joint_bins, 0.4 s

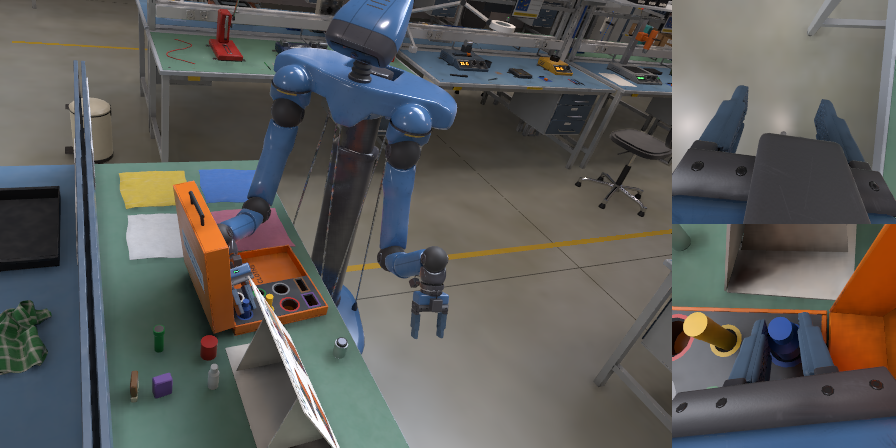R joints -7 29 84 39 -81 130, 672 0 867, 36 68 -64, 88 -47 0, 30. L joints 35 18 118 0 -108 0, 488 504 888, 38 26 -89, 57 -82 0, 71. Torso joints 553. Base. Camera 1694 487 1978, -80 -22 -56, -38 91 18

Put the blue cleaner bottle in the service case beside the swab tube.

128 128 130 128 127 129 126 128 128 128 128 128 128 193 128 128 128 128
